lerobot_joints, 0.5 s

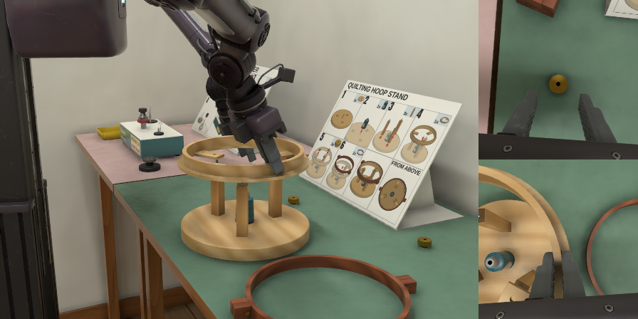R joints 77 62 -103 129 -52 -36 -57, 407 -161 183, 39 15 -91, 36 -93 0, 8. L joints 77 68 -123 107 -32 -32 -46, 429 347 65, 34 10 -93, 29 -96 0, 46. Torso joints 878. Base. Camera 218 -1120 471, 12 95 -27, 99 -13 0
{"right_j1.pos": 76.9, "right_j2.pos": 61.8, "right_j3.pos": -103.1, "right_j4.pos": 129.1, "right_j5.pos": -52.3, "right_j6.pos": -36.4, "right_j7.pos": -56.6, "right_grip.pos": 7, "left_j1.pos": 77.1, "left_j2.pos": 68.4, "left_j3.pos": -122.6, "left_j4.pos": 106.6, "left_j5.pos": -31.6, "left_j6.pos": -31.7, "left_j7.pos": -46.5, "left_grip.pos": 42, "t1.pos": 878.5, "forward.pos": 0.0, "left.pos": 0.0, "turn_left.pos": 0.0}

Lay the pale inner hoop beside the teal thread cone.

{"right_j1.pos": 76.2, "right_j2.pos": 61.3, "right_j3.pos": -103.0, "right_j4.pos": 128.6, "right_j5.pos": -51.8, "right_j6.pos": -36.6, "right_j7.pos": -54.9, "right_grip.pos": 0, "left_j1.pos": 77.1, "left_j2.pos": 68.4, "left_j3.pos": -122.6, "left_j4.pos": 106.6, "left_j5.pos": -31.6, "left_j6.pos": -31.6, "left_j7.pos": -46.5, "left_grip.pos": 42, "t1.pos": 878.5, "forward.pos": 0.0, "left.pos": 0.0, "turn_left.pos": 0.0}
